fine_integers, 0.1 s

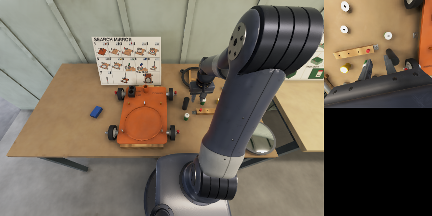R 449 -38 124, 0 0 -100, -10 99 0, 35. Base. Head 0 57. Camera 10 153 716, 54 0 -84, 0 -100 0
44915,-3794,12408,1576,-31348,-40,3526,0,0,0,-6,9955

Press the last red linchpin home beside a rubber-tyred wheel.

44335,-7147,9098,366,-31378,28,3526,1,-22,0,-12,9952
